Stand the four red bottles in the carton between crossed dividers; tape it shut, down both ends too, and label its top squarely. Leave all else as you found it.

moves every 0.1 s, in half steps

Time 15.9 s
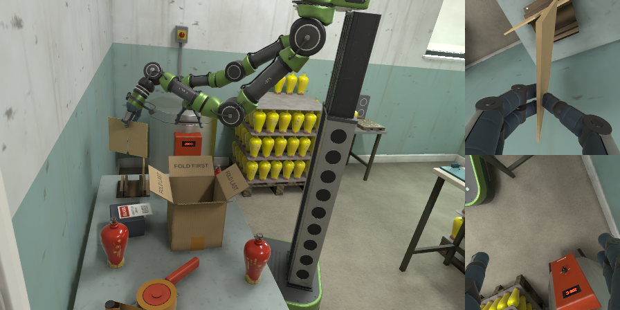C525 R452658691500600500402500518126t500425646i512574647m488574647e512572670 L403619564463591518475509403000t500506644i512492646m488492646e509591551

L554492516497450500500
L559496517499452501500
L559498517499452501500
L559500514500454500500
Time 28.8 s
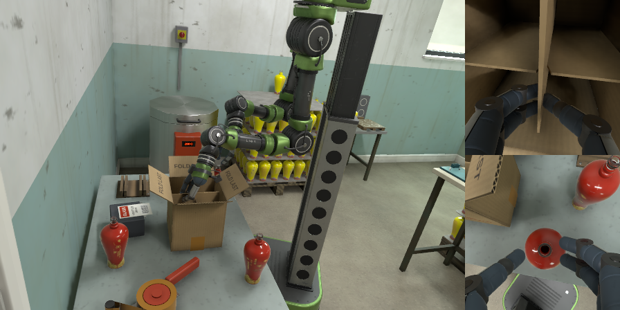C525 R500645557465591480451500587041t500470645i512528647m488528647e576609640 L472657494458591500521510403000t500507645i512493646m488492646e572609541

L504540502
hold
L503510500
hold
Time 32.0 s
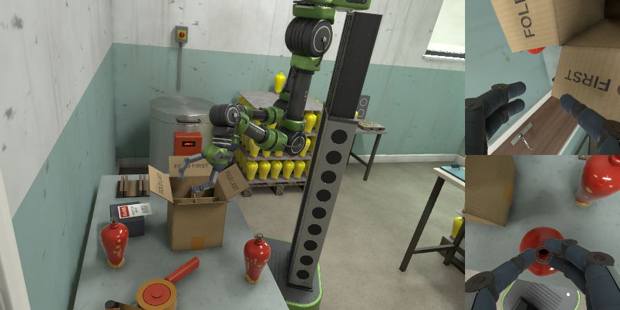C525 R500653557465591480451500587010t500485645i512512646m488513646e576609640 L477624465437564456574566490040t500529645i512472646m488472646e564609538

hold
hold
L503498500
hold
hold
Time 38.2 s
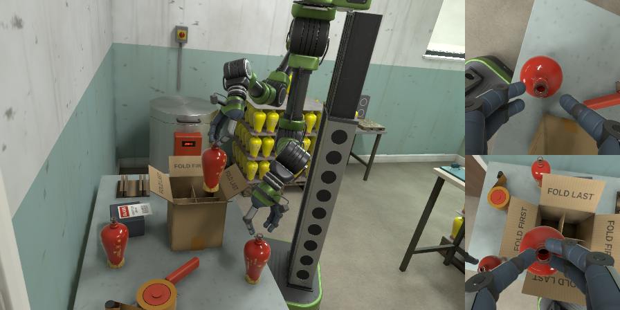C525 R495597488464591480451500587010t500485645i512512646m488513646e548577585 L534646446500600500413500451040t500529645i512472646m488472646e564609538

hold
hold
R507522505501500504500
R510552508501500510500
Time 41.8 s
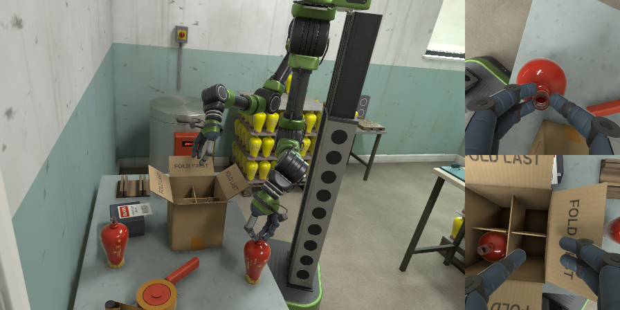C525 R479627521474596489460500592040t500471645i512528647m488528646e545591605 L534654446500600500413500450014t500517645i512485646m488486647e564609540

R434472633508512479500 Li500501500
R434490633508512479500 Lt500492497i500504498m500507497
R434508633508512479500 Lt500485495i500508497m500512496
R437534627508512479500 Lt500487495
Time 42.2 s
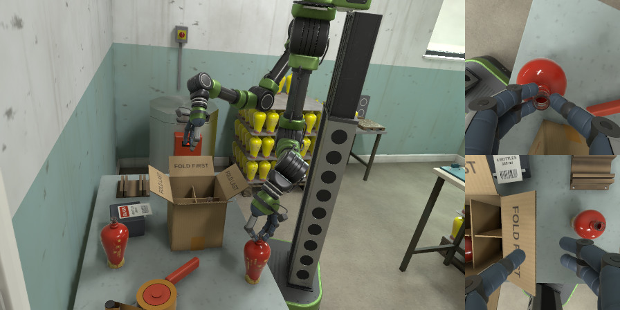C525 R468625542484599494466501594041t500471645i512528647m488529646e538590613 L534654446500600500413500450011t500515645i512487646m488487646e564609540

R440554621508512479500 L501494501t500487495i500510496m500511496
R443572616507512481500 L501482501m500512496
R448582606505510482500 L503464500
R462584583504508486500 L503436500t500486494i500511496m500513495
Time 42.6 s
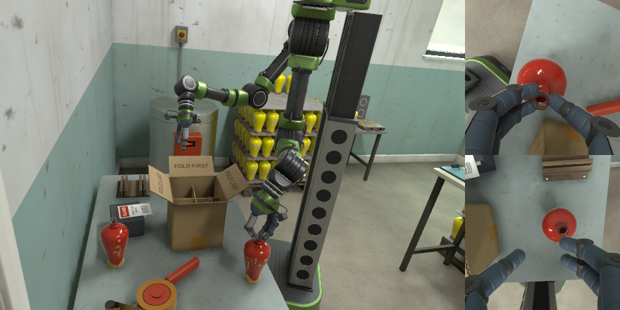C525 R458635561496600498472501596041t500471645i512528647m488529646e532589619 L534652446500600500413500450011t500515645i512487646m488487647e564609540

R477576555503506492500 L503410497500502500500t500484493i500513495m500515494
R490552528 L505380493500504500500t500482492i500514494m500516493
R498526513 L508362488500506500500
L509352483500508500500i500514494m500517493
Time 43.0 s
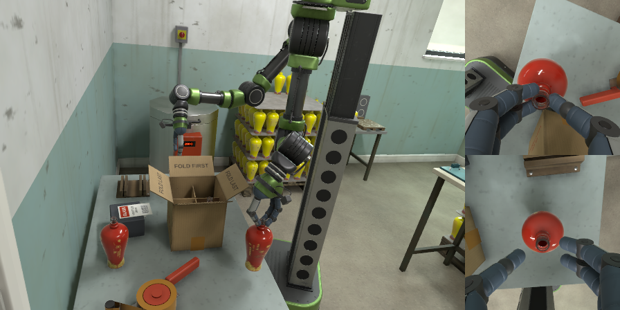C525 R455646568500600500475500597041t500471645i512528647m488529646e530588622 L534636445500600500412500452010t500514645i512488646m488487647e563609534

R503500503500500500500 L508352482500508500500
L504352486500510500500
L496352490499508501500
L481356503493506507500
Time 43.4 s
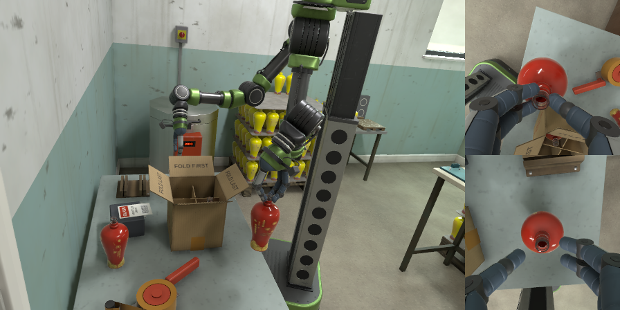C525 R455646568500600500475500597041t500471645i512528647m488529646e529588622 L535613442500600499410499456010t500514645i512488646m488488647e561608520

L465362518487502512500
L443378535482502519500
L425394551483502520500
L407418565488506519500
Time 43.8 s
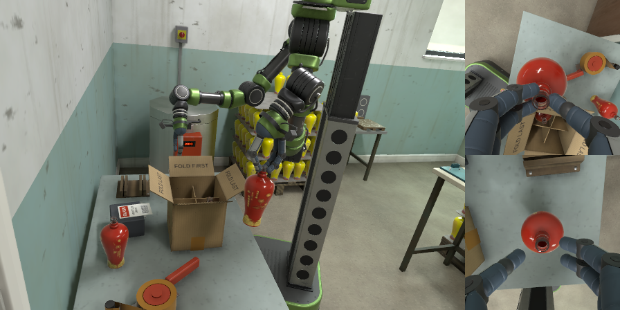C525 R455646568500600500475500597041t500471645i512528647m488529646e530588622 L526593446492599491410489458010t500514645i512488646m488488647e558606513

L396440572494508514500
L390466578498510507500
L387484581503512500500
L387500583507512493500
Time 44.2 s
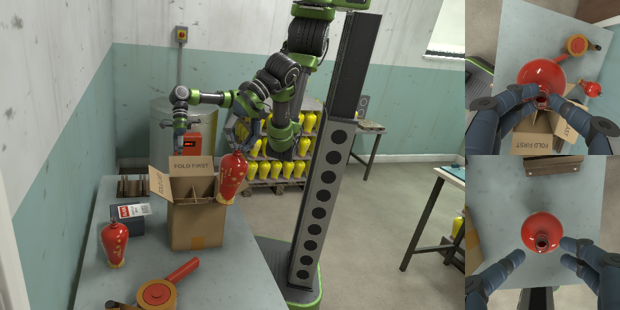C525 R455646568500600500475500597041t500471645i512528647m488529646e530588622 L508586458487599489409484463010t500514645i512488646m488488647e552606514

L388510585509514489500
L388516585512514486500
L388518585512514484500
L389518583511512485500
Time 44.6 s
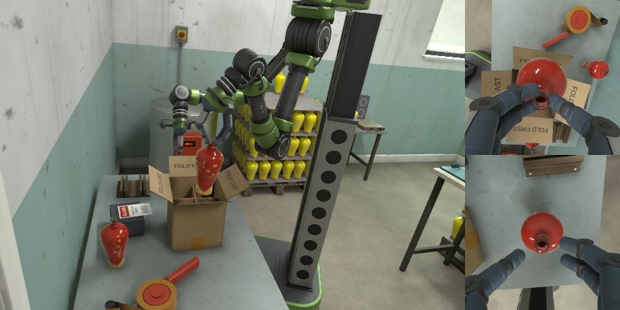C525 R455646568500600500475500597041t500471645i512528647m488529646e530588622 L489589471494600496405493469010t500514645i512488646m488488647e544605516

L394522579508512488500
L417532564505508493500
L445540544502506496500
L476532524
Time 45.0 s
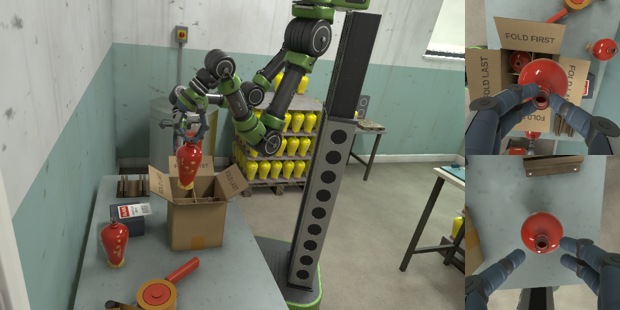C525 R455646568500600500475500597041t500471645i512528647m488529646e530588622 L474595482500600500403500474010t500514645i512488646m488488647e538604520

hold
hold
L504496502
Lm500517492
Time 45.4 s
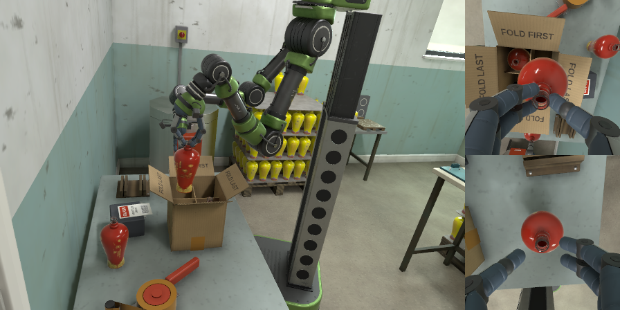C525 R455646568500600500475500597041t500471645i512528647m488529646e530588622 L473598483500600500403500475010t500514645i512488646m488488647e539604521

hold
hold
hold
R503498503
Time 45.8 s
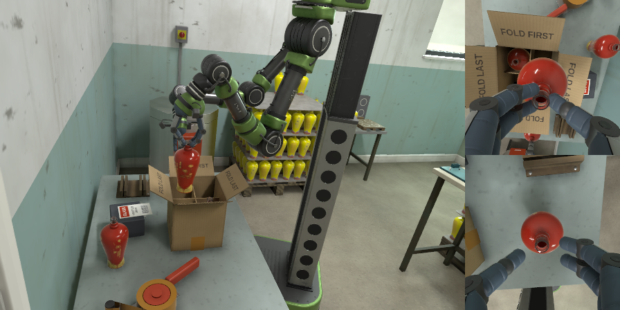C525 R455646568500600500475500597041t500471645i512528647m488529646e530588622 L473598483500600500403500475010t500514645i512488646m488488647e539604521

hold
hold
L501522501501500499500
L500552500503500494500
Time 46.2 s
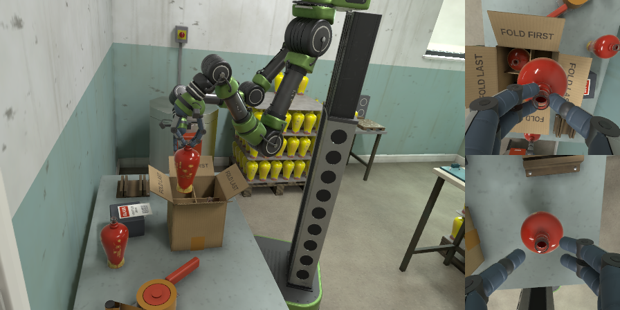C525 R455646568500600500475500597041t500471645i512528647m488529646e530588622 L473598483500600500403500475010t500514645i512488646m488488647e539605521

L500584500
L501600501
L503604503
L503600503
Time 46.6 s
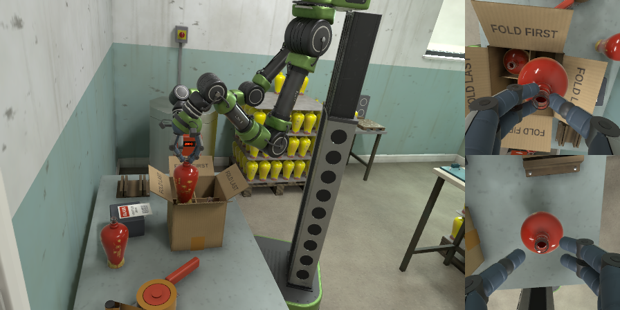C525 R455646568500600500475500597041t500471645i512528647m488529646e530588622 L472614483503600502403503475010t500514645i512488646m488488647e546607526

L504592502
L504588502
L504584502
L503584503
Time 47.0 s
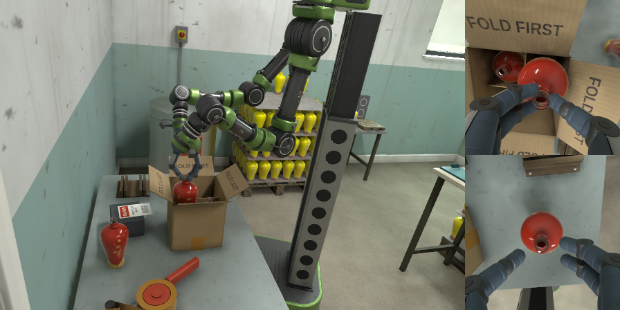C525 R455646568500600500475500597041t500471645i512528647m488529646e530588622 L472630483503600501403503475010t500514645i512488646m488488647e553609531

L503582503
L503580503
L503570503m500518491
L503558503
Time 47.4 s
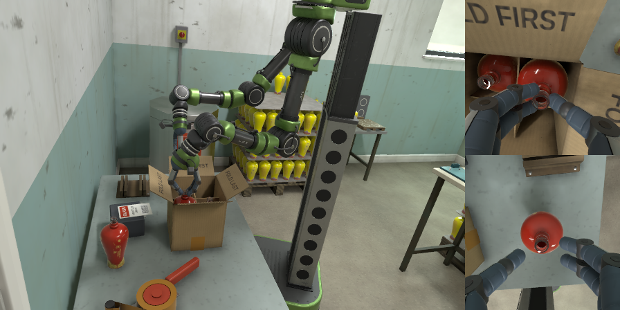C525 R455646568500600500475500597041t500471645i512528647m488529646e530588622 L472644483503600501403503475010t500514645i512488646m488488647e557609534

L501544501
L504534502
L503518500
hold
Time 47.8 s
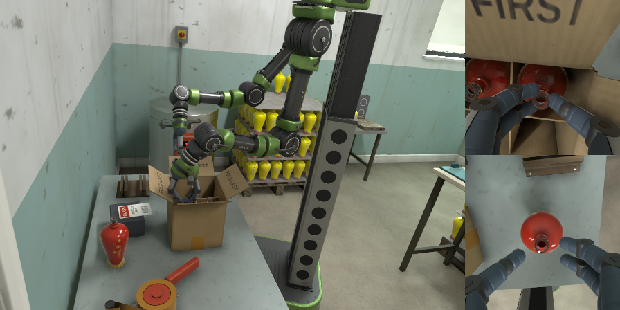C525 R455646568500600500475500597041t500471645i512528647m488529646e530588622 L472651483503600501403503475010t500514645i512488646m488488647e559609535

L501500501
hold
hold
R503516497t500505500i500495500m500495500 Lt500491496i500507497m500509496
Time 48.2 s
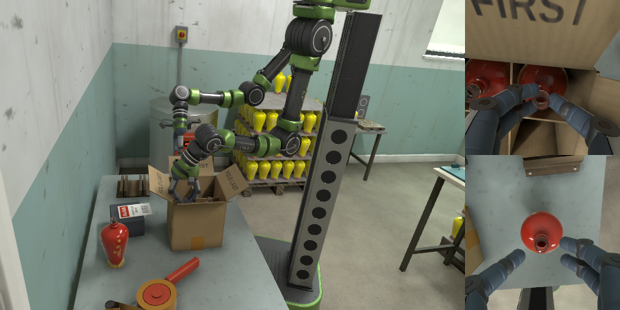C525 R455646568500600500475500597040t500471645i512528647m488528646e529588622 L472651483502600501403502475010t500514645i512488646m488488647e559609535

R503534494 L501494501t500501500i500501500m500501500
R503544494t500505500i500495500m500495500 L501472501t500502500i500499500m500499500
R503540497t500505500i500495500m500495500 L503446500t500503500i500498500m500498500
R503526500t500505500i500495500m500495500 L509414489500496497500t500503499i500496499m500497499
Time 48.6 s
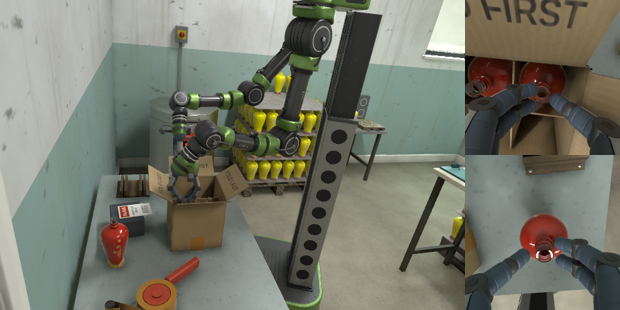C525 R455653567500600500475500597027t500478645i512522647m488522646e529587621 L472647483502600501403503475015t500518645i512486646m488486647e558609534

Rt500505500i500495500m500495500 L525400477501492499500t500507500i500491500m500491500
Rt500505500i500495500m500495500 L544404453500482500500t500513501i500485501m500485500
Rt500505500i500495500m500495500 L559416431500476500500i500488501
Rt500505500i500495500m500495500 L568432417500470500500i500492500
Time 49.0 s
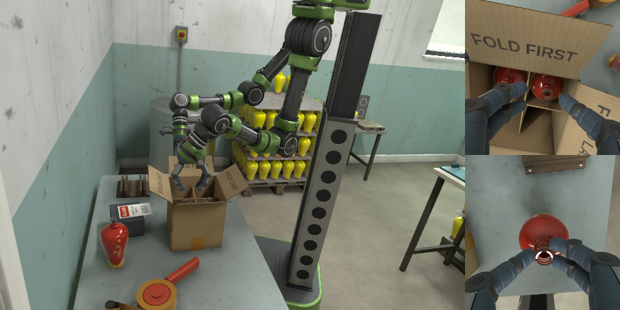C525 R455654568500600500475500597016t500484645i512516647m488516647e529587621 L479632475502600501406502465040t500529646i512472647m488472647e556609532

Rt500505500i500495500m500495500 L570444416501470499500
Rt500499500i500495500m500501500 L557454429500474497500
Rt500503499i500497499m500497499 L545466446499482499500
Rt500511495i500492496m500491496 L529478469499490499500
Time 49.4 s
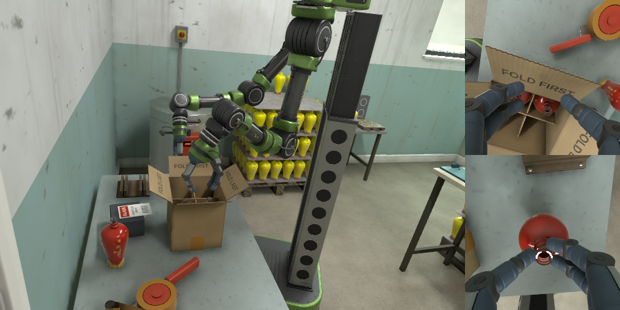C525 R455654567500600500475500597013t500484646i512513647m488515647e529587621 L488625463502600502412503453043t500531646i512470647m488470647e554608528

Rt500516493i500490495m500488495
Rm500489496
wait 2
R501492501t500513495
R501482501
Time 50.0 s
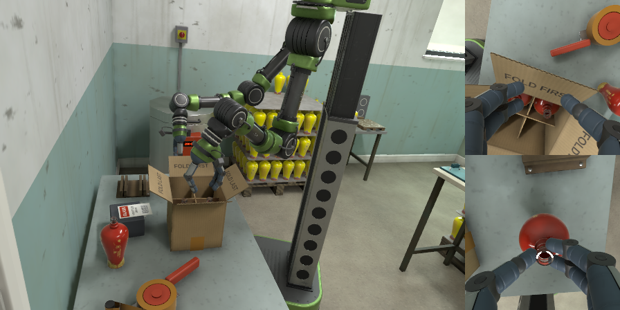C525 R455654568500600500475500597010t500486645i512513646m488515646e529587621 L489624462503600502412503452043t500531646i512470647m488470647e554608527

R504464502
R507438499500500500500t500515494i500489496m500487496
R514414498t500517492i500487495m500486494
R532392493t500518491i500486494m500484493
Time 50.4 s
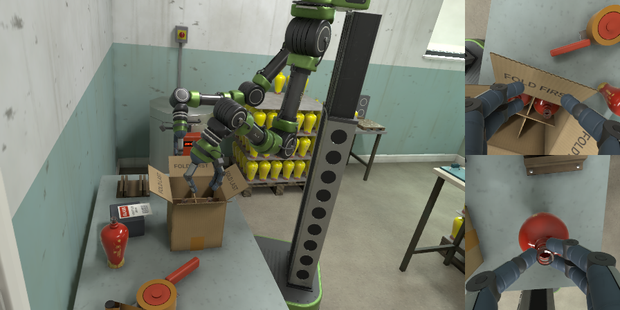C525 R456647567500600500475500597010t500487645i512513646m488515647e530588621 L489624462503600502412503452043t500531646i512470647m488470647e554608527

R552378489501500501500
R566372486503500500500
R573372485
R574372484
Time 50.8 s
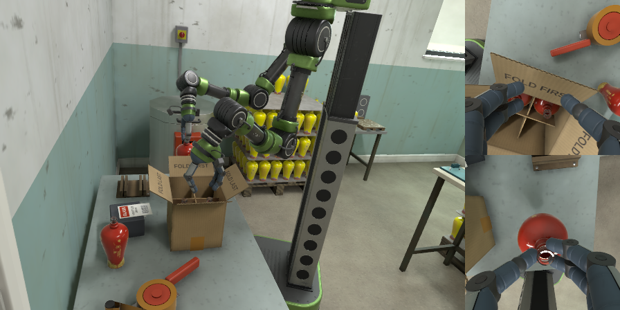C525 R464627565499600501475499597009t500487644i512513646m488515646e535592621 L489624462503600502412503452043t500531646i512470647m488470647e554608527

R573374483
R572376475
R571378468503498500500
R570382455
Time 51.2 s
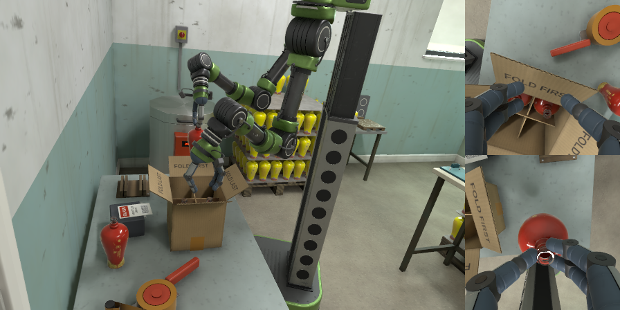C525 R476608562499600501475499597009t500487644i512513646m488515646e537592618 L489624462503600502412503452043t500531646i512470647m488470647e554608527

R570386443
R565398423
R559412407
R545434389499502499500
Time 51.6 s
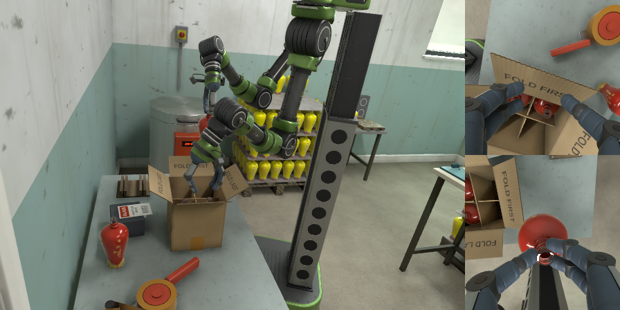C525 R486591550499600502474497597009t500487644i512513646m488515646e536587609 L489624462503600502412503452043t500531646i512470647m488470647e554608527

R533458376
R517488369
R506510366497500500500
R497526368
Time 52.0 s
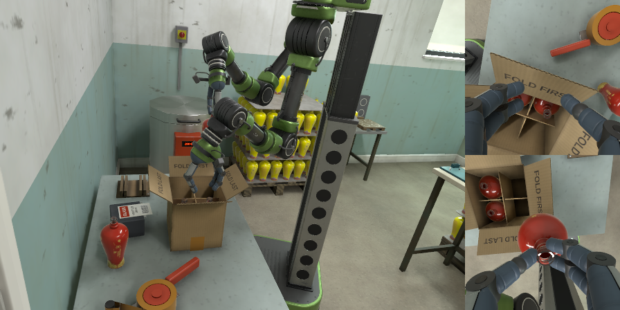C525 R490588529500600502475498597009t500487644i512513646m488515646e536579597 L489624462503600502412503452043t500531646i512470647m488470647e554608527

R495534375496500501500
R494544403
R498550438
R499538472
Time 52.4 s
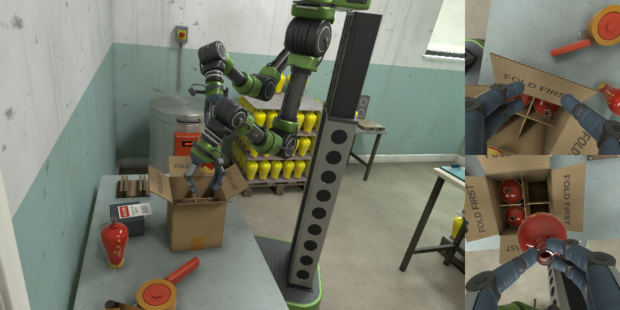C525 R489595512500600501475499597009t500487644i512513646m488515646e536572589 L489624462503600502412503452043t500531646i512470647m488470647e554608527

R500522492
hold
hold
hold
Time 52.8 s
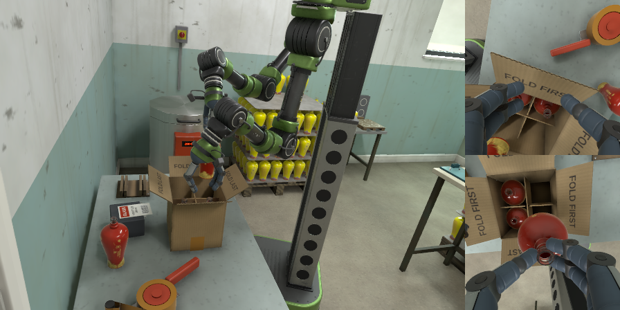C525 R489598510500600501475499597009t500487644i512513646m488515646e536573589 L489624462503600502412503452043t500531646i512470647m488470647e554608527

hold
R503522500503500500500
R504552499
R504586499504500499500
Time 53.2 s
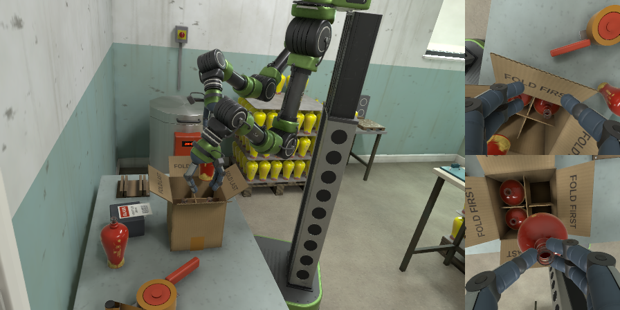C525 R489601510500600502475498597009t500487644i512513646m488515646e537573589 L489624462503600502412503452043t500531646i512470647m488470647e554608527

R504602499
R504604502t500517493i500485494m500483493
R504600502
R503592503
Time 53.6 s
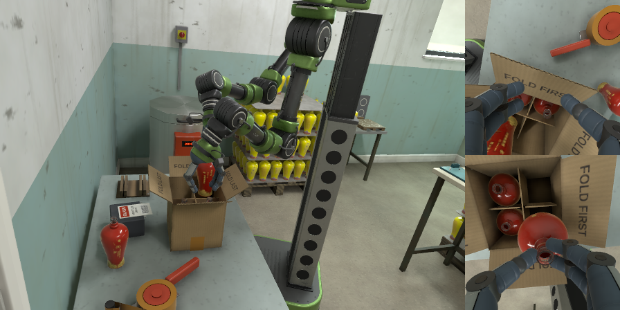C525 R489619510501600503475497597010t500487645i512512646m488514646e539577591 L489624462503600502412503452043t500531646i512470647m488470647e554608527

R503588503
R503586503
R503584503
R503582500
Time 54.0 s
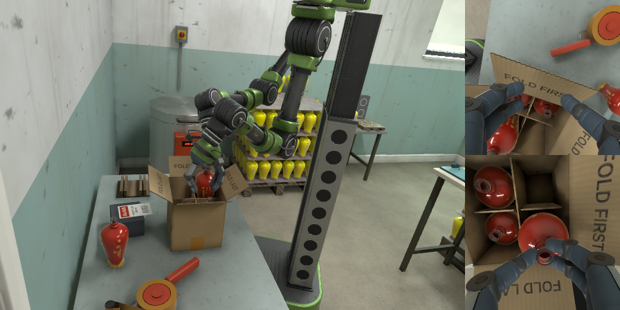C525 R489634510501600503475497597010t500487645i512512646m488514646e539578592 L489624462503600502412503452043t500531646i512470647m488470647e554608527

R503580500
R503570500
R504558502
R503544503
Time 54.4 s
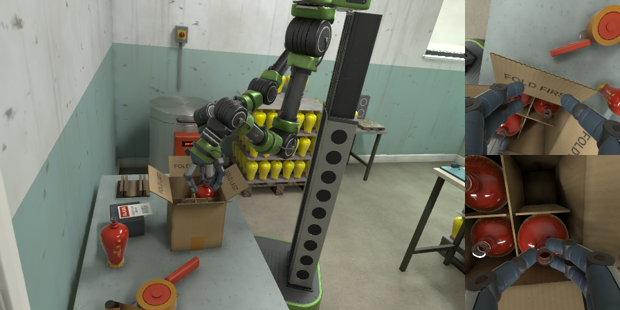C525 R489647509501600503475497597010t500487645i512512646m488514646e539577591 L489624462503600502412503452043t500531646i512470647m488470647e554608527

R503534503
R503518503
hold
hold
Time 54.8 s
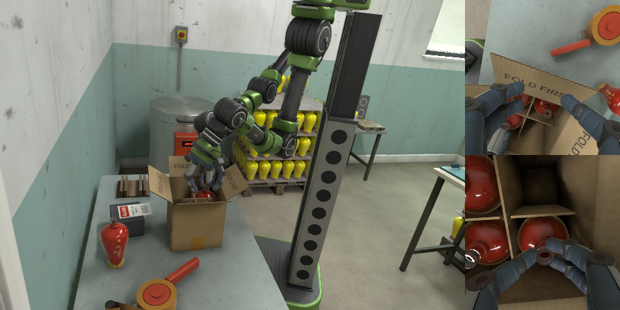C525 R489652510500600503475497597010t500487645i512512646m488514646e538576591 L489624462503600502412503452043t500531646i512470647m488470647e554608527

hold
R501496501t500509496i500493497m500492497 L475498499497508500500t500499500i500501500m500501500
R501490501t500499500i500499500m500499500 L442498493494518500500
R501468501t500499500i500501500m500501500 L404502489490532501500
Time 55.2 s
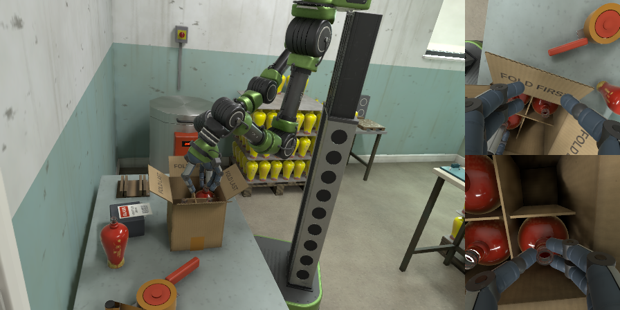C525 R489652510500600503475498597011t500486645i512513647m488515647e538575591 L486624461503600501411503455042t500530646i512471647m488471647e552608525

R500442503t500498500i500503500m500503500 L380508484489540502500
R491412514500504500500t500497499i500504499m500504499 L368516485487546504500
R476400530500508500500t500492500i500508500m500508500 L364522483487548504500
R452406554501514501500t500486500i500514500m500513500 L364532483486548502500
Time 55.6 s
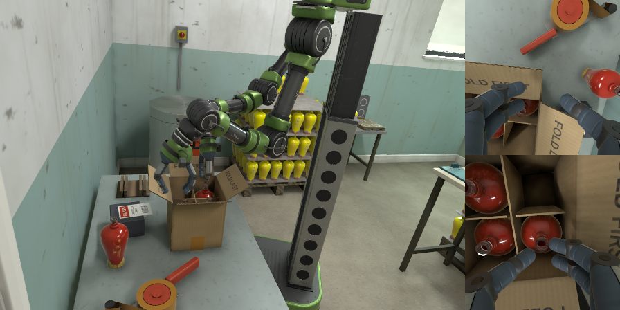C525 R487640511500600502476498597020t500481645i512517646m488519646e539578593 L465627458502600494403501477042t500530646i512471647m488471647e541605519

R430420571500518500500 L364538483486548502500
R415436585501520499500i500508500 L365542484486548502500
R408444589501522499500t500497500i500504500 L366544483486548502500
R406456590501522499500 L369546483487546504500
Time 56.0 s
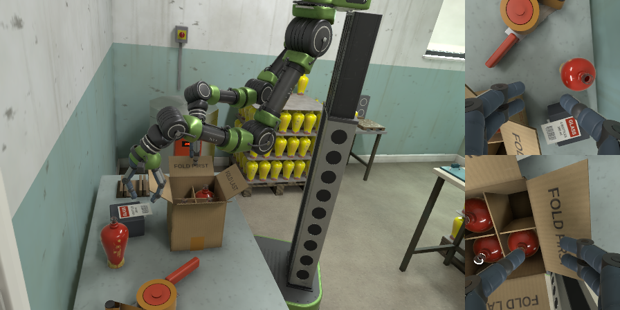C525 R474628523501600502487498599043t500470645i512529647m488530647e534579599 L443634455499599486400500504042t500530646i512471647m488471647e529599512

R409466587501522501500 L376548482487544504500
R424480577501518501500 L404554487490534504500
R443488559501514501500 L437556492493524504500
R466494536500508500500 L470542497
